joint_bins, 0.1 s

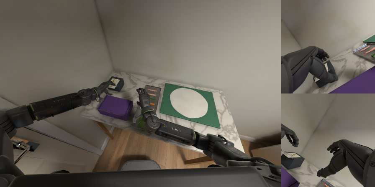R joints 24 29 -68 118 -53 -59 94, 490 4 194, 75 32 -57, 61 -4 79, 68, tips 13 -1 105, 18 79 105, 3 80 105, -10 80 102, -23 79 90. L joints 65 59 -94 98 -24 -11 115, 590 187 152, 37 -41 -83, -82 27 -50, 58, tips 13 -4 104, 17 -75 105, 3 -74 105, -10 -75 102, -22 -74 92. Torso joints 841. Base. Head -2 50. Camera 131 -1 656, 64 -2 -77, -3 -100 0

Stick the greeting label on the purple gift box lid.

128 128 128 128 128 128 128 214 128 128 128 128 128 128 128 128 128 128 128 128 128 128 128 106 128 155 124 111 135 132 130 128 124 128 128 132 128 128 132 128 128 132 128 128 132 128 128 128 128 128 128 128
